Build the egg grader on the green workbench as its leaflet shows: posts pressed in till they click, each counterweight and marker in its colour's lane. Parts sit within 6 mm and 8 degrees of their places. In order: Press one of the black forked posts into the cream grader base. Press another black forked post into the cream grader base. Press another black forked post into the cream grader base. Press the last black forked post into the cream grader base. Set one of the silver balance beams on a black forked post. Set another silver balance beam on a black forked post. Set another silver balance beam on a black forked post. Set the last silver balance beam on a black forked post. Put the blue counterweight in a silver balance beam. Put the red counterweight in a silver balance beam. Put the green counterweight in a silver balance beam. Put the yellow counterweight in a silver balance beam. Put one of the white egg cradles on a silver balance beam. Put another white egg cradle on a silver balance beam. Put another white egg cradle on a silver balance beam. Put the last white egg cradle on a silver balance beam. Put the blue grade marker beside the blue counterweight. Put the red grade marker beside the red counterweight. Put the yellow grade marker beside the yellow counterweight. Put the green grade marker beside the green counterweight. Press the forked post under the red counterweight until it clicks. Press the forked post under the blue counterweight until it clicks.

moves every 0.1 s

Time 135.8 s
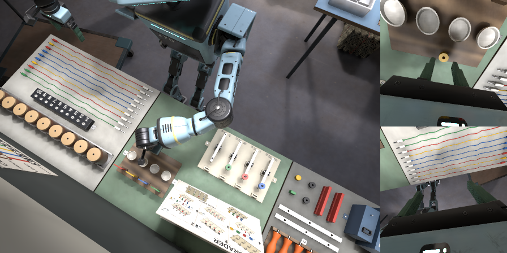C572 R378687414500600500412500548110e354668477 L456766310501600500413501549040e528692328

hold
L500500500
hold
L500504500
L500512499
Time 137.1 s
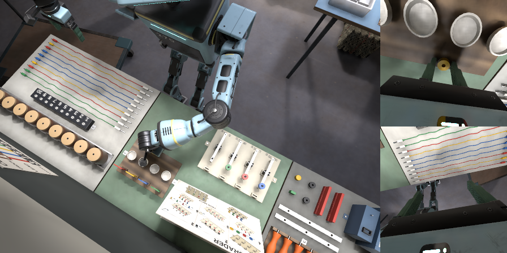C572 R378687414500600500412500548110e354668478 L456777310501600500413501549035e527698329

hold
hold
L502495500
L507486499
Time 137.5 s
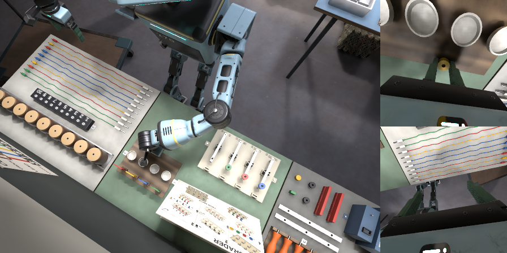C572 R378687414500600500412500548110e354668478 L457775310501600500413501549027e527698329

L518478497e520484494
L534476494e535481493
L546477492e547483495
L552477491e551485498
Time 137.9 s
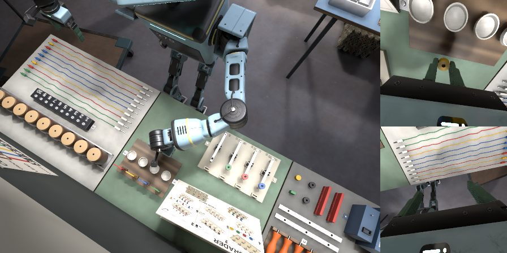C572 R378687414500600500412501548110e354668477 L472765307501600499413501549027e541691327

L554481492e552488502
L555483492e551490505
L555482490e551491509
L556484491e549493512
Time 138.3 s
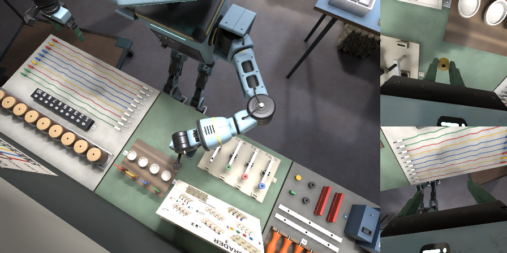C572 R378687414500600500412501548110e354668477 L496757303501600499413501549027e564687329

L556483491e547493515
L555486492e544498517
L551487491e539498518
L544492492e532498517
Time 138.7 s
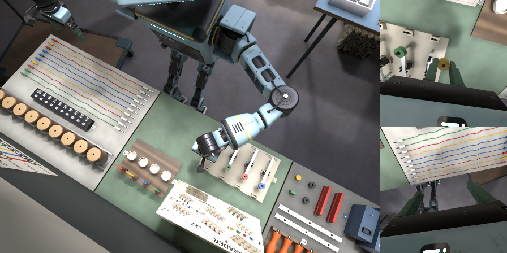C572 R378687414500600500412501548110e354668477 L519751300500600500413501549027e584685336

L533498495
L520505497
L509507498
hold
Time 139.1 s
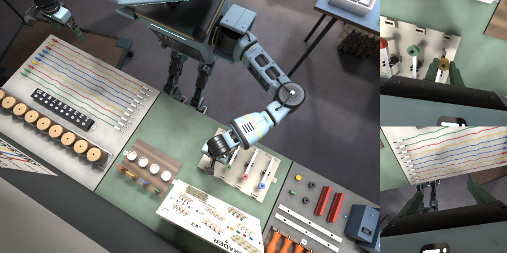C572 R378687414500600500412500548110e354668478 L527753299501600500413501549027e590685340

hold
hold
L500504500
L500509500
L500513500
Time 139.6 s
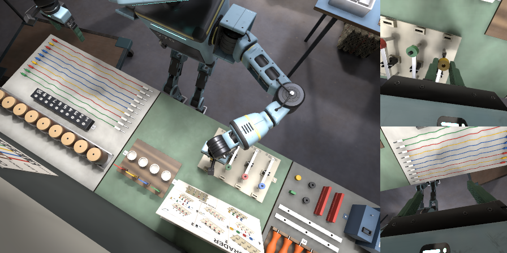C572 R378687414500600500412500548110e354668478 L527755299501600500413501549027e590686340

L500514500
L500516500
L500516500
L500512500
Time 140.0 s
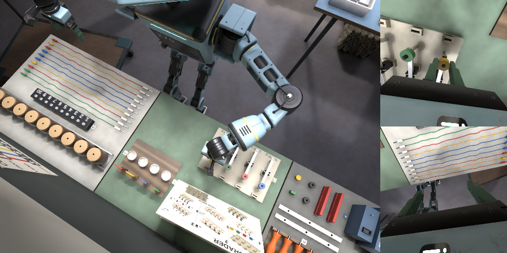C572 R378687414500600500412500548110e354668478 L527762299501600500413501549027e589688339

L500507500
hold
hold
L500501500501501500513
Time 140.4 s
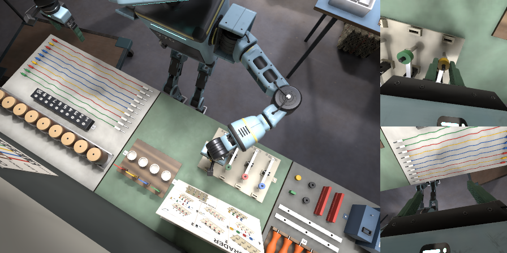C572 R378687414500600500412500548110e354668478 L527763299501600500413501549027e589689339

hold
L500500500500500500500
hold
L500498500
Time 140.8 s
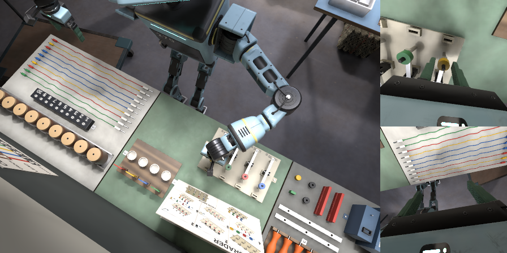C572 R378687414500600500412500548110e354668478 L527764299501600501413500550040e589689339

L499488500
L496477499
L484473495
L470476490500500500515e476488487
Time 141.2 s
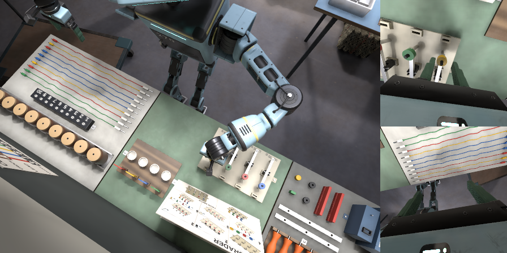C572 R378687414500600500412500548110e354668478 L525757298501600500413500550040e587687338

L456484485
L448493482
L445501482
L444505481
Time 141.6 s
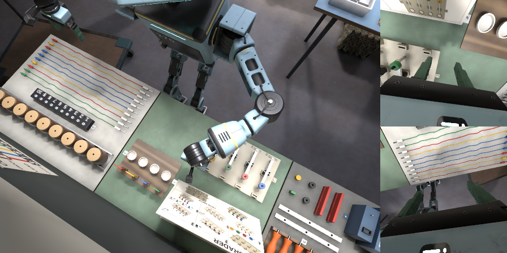C572 R378687414500600500412500548110e354668477 L506751291501600501413501550055e567685330

L445509481e438505488
L445512481
L451516483
L458521486
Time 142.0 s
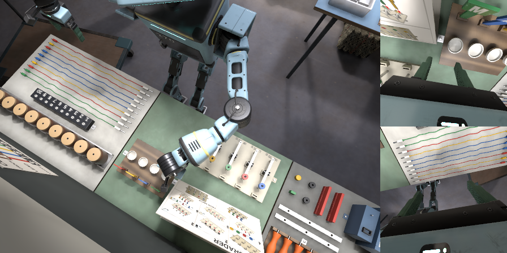C572 R378687414500600500412500548110e354668477 L479757283501600501413501550055e541689327

L473522490499500500500
L487521495
L496513497
hold
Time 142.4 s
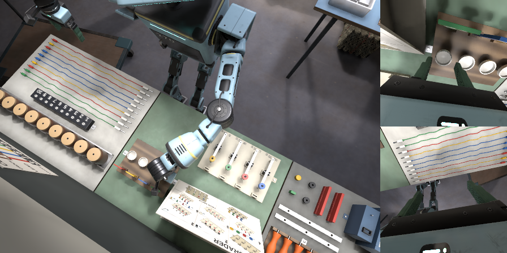C572 R378687414500600500412500548110e354668477 L471764280501600501413501550055e529695328

hold
hold
L501510499
L500518499
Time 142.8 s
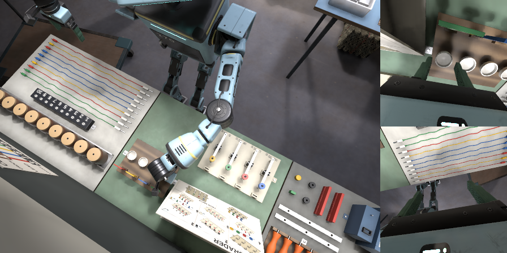C572 R378687414500600500412500548110e354668477 L472767280501600500413501550055e529695328

L500520500
L500515499
L500510500
L499505500500500500460
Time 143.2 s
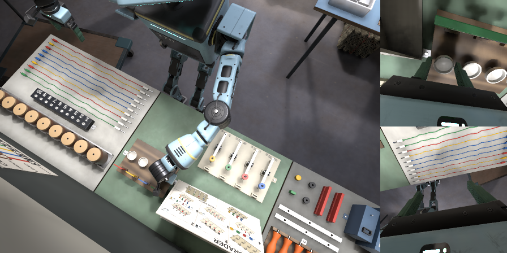C572 R378687414500600500412500548110e354668477 L472773280501600500413501550055e527699329

L500502500500500500460
L500501500500500501460
L500500500500500501490
L500498500500500500490
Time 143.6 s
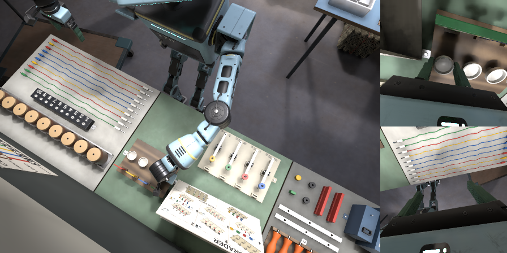C572 R378687414500600500412500548110e354668477 L471773280500600500413500550047e528700329

L500490501500500500490e502490498
L503480502
L514477508
L526479517
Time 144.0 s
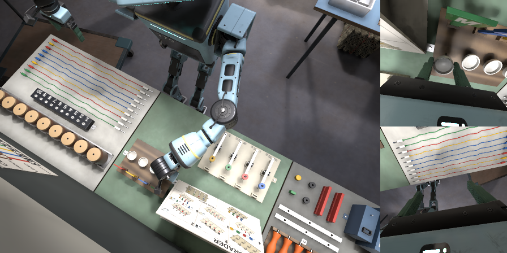C572 R378687414501600500412501548110e354668477 L475765282500600500413500550047e533694328

L537482524
L543484527
L547486530e559486505
L549487532e558487510
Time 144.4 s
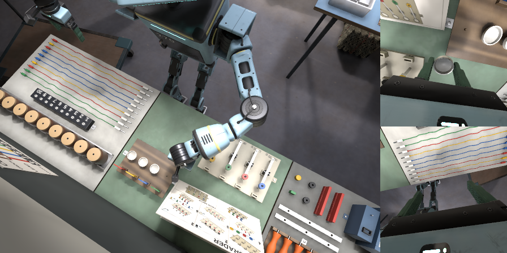C572 R378687414501600500412501548110e354668477 L491759292500600499413500550047e558688328

L550489534e558491515
L551490533501500499500e556496519
L552490533e556498524
L551490533e553499528
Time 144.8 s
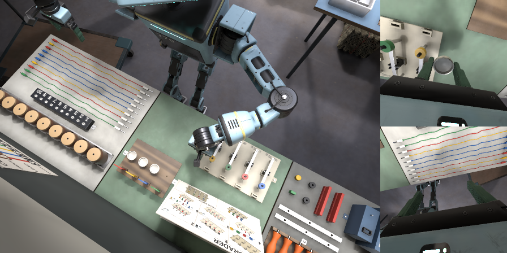C572 R378687414500600500412501548110e354668477 L516754308500600499413501550047e583685336

L551491533
L550492533
L546494530
L540498525
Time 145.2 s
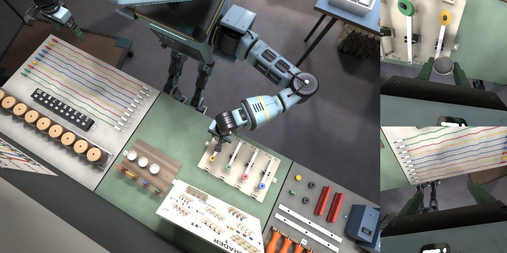C572 R378687414500600500412501548110e354668477 L534751321500600500413500550047e604687351

L528503517
L517508510
L507508504
hold
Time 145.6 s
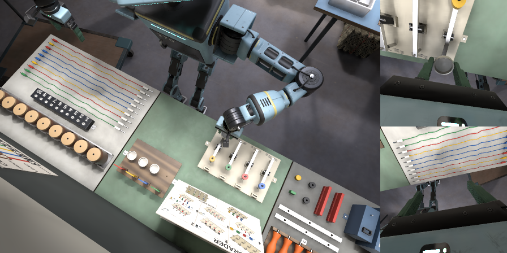C572 R378687414500600500412500548110e354668477 L542754326501600500413501550047e611690359

hold
hold
L504502506
L506505511
L505507509
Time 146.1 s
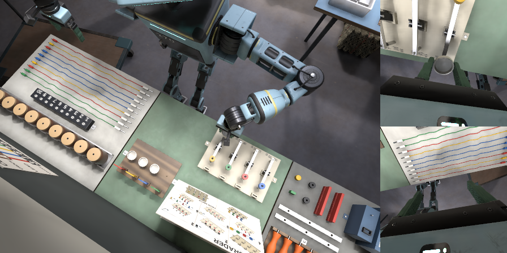C572 R378687414500600500412500548110e354668477 L544754328501600500413501550047e613690361

L502507503501500500500
L500508500
L499510499
L500509500
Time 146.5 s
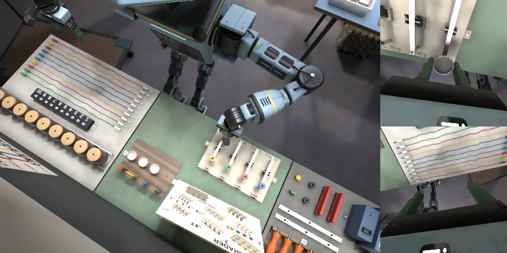C572 R378687414500600500412500548110e354668477 L544758329501600501413500550047e613691361

L500507500
L500504500
hold
hold
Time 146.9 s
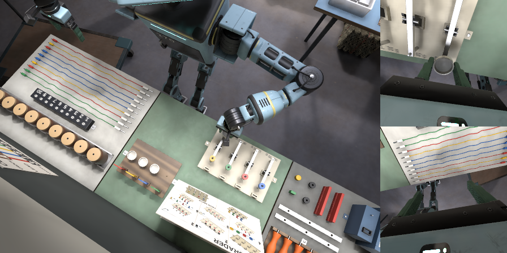C572 R378687414500600500412500548110e354668477 L544760329501600501413500550047e612691361

hold
L500500500500500500511
hold
hold
hold
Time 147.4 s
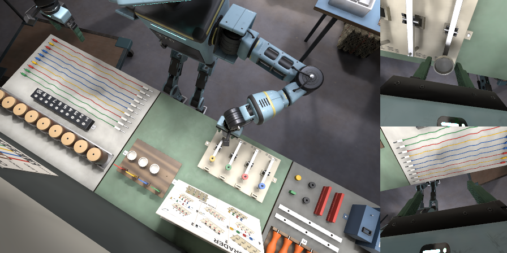C572 R378687414500600500412500548110e354668477 L544760329501600501413500550058e612691361

L500498500
L500487500
L500475500
L500471500
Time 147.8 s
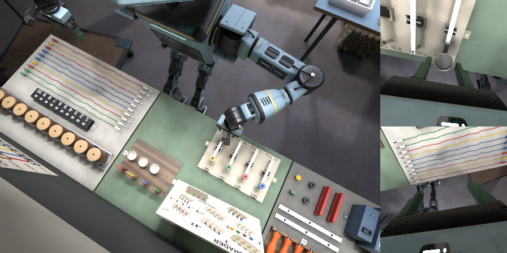C572 R378687414500600500412500548110e354668477 L544755329501600501413500550058e613690362

L500475500
L500486500
L500495500
hold
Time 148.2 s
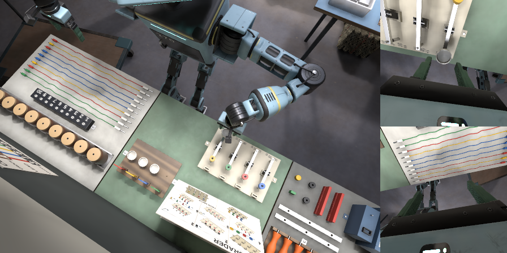C572 R378687414500600500412500548110e354668477 L544748329501600501413500550058e613690362

hold
B501499500
B509496500
B523491500
B536485500
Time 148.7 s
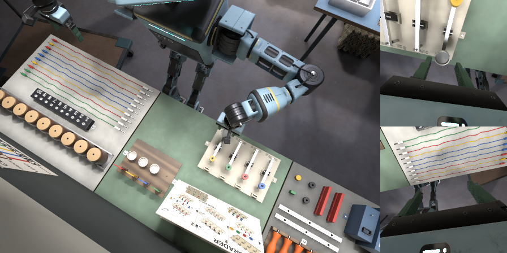C572 R376686412500600499412500548110e351668475 L542747327500600500413500550058e610690359

B544481500
B545481500
B538485500
B524490501
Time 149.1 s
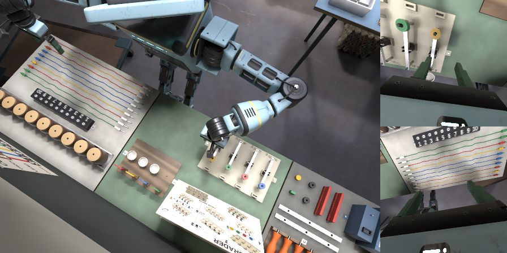C572 R358688398501600500412501548110e335668462 L524748313501600501413501550058e594689347

hold
hold
hold
hold
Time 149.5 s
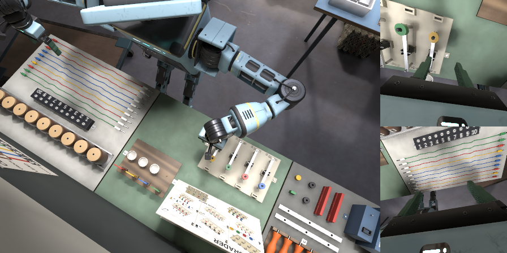C572 R358687397500600500412500548110e333668461 L524747313501600501413500550058e593689346

hold
hold
hold
hold
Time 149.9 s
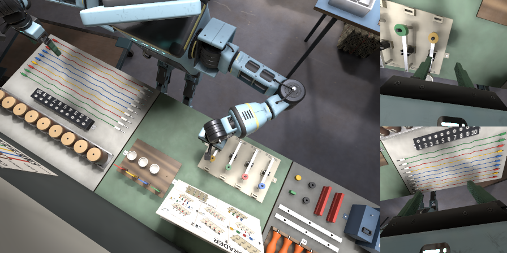C572 R358687397500600500412500548110e333668461 L524748313501600501413500550058e593690346

hold
hold
L488502496500500500497
L475505491
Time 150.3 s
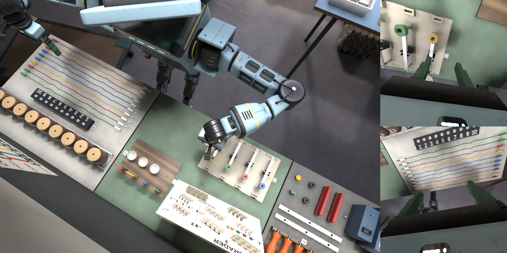C572 R358687397500600500412500548110e333668461 L522748312501600501413500550055e591689344

L461508485
L451510481
L446511480
L446511480e449496463
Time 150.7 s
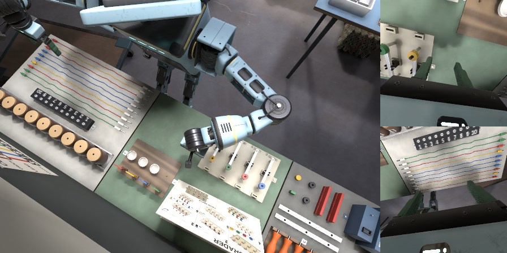C572 R357687397500600500412500548110e333668461 L505751305501600501413501550055e575688327

L446511480
L445511480
L445512480
L446512479
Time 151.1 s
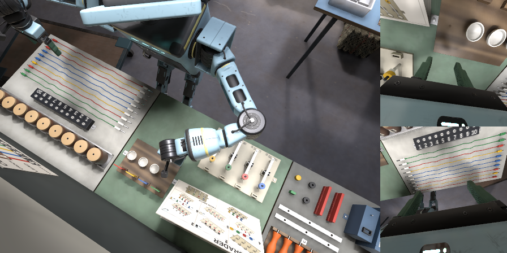C572 R358687397500600500412500548110e333668461 L479757296501600501413501550055e551688315

L450513481
L456513483e453505491
L468513488
L479511491
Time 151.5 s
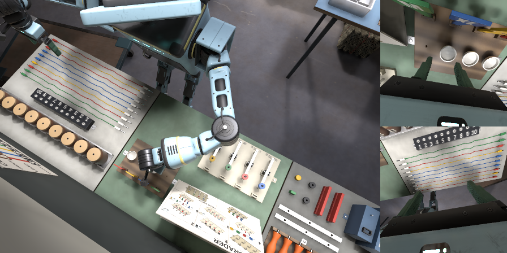C572 R357687397500600500412500548110e333668461 L461762289501600501413501550055e531691310

L490507495
L497503499499500500500
hold
hold
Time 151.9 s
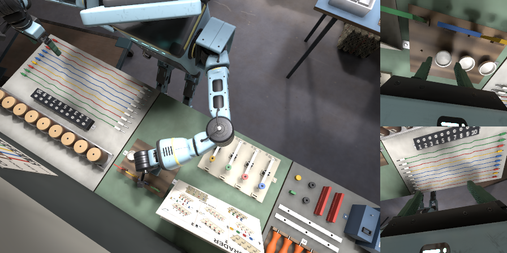C572 R358687397500600500412500548110e333668461 L457765288501600501413501550055e528692310

L501509500499500501500
L501517500
L502519500
L501515500499500500500
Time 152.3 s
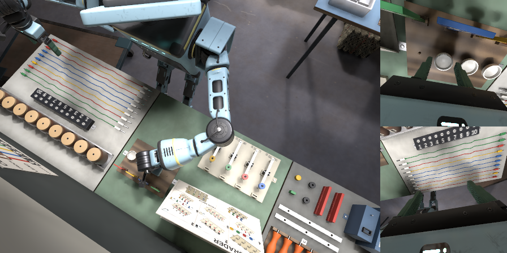C572 R358687397500600500412500548110e333668461 L457769288501600500413501550055e528695310

L500510500
L499505500500500500460
L500502500500500500460
L500501500500500500460
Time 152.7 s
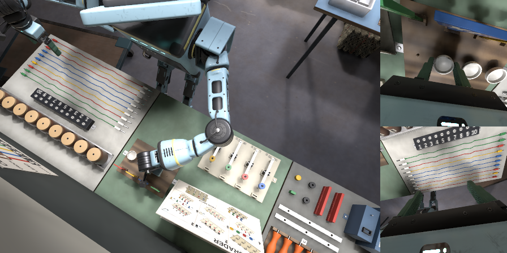C572 R357687397500600500412500548110e333668461 L457773288501600499413501550047e528697311

L500500500500500500490
L500498500500500500490
L501489500500500500490
L504478500
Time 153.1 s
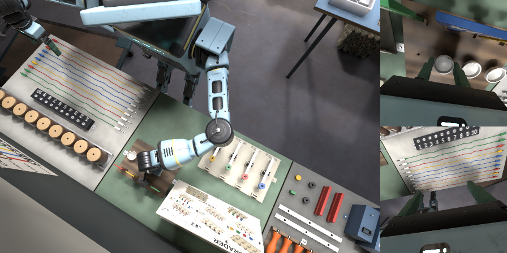C572 R357687397500600500412500548110e333668461 L458772288501600499413501550047e528696311

L518473501e521484501
L534474501e536483504
L547478502e547487508
L555482502e554491513
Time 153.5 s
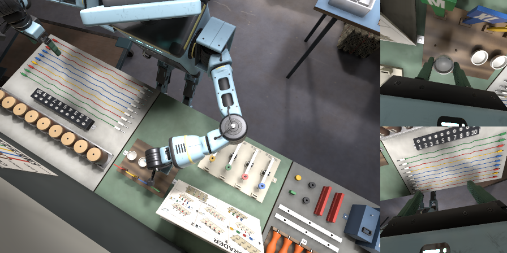C572 R357687397500600500412501548110e333668461 L471760288500600499413501550047e543689312

L559486502501500500500e554493517
L560487502
L560489503
L561490503
